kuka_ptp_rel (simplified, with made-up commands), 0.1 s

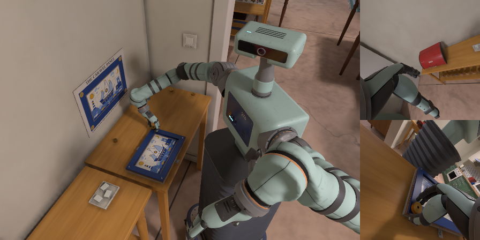R joints 19 64 -32 77 136 -107 -86, 332 -414 44, 1 1 -100, -50 86 0, 35, tips 13 15 104, 18 63 105, 3 63 105. L joints -12 114 54 95 140 -105 55, 379 414 575, 0 0 -100, -100 0 0, 81, tips 13 10 103, 18 -89 104, 3 -90 105. Torso joints 332. Base. Camera 511 601 1092, -23 -68 -70, -95 31 0

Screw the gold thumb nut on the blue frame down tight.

R: PTP_REL {A1 0.47, A2 -0.17, A3 -0.41, A4 -0.35, A5 0.28, A6 -1.09, A7 -0.46}
R: GRIP(35.0)
L: PTP_REL {A1 0.05, A2 -0.03, A3 0.03, A4 0.06, A5 0.02, A6 -0.08, A7 0.09}
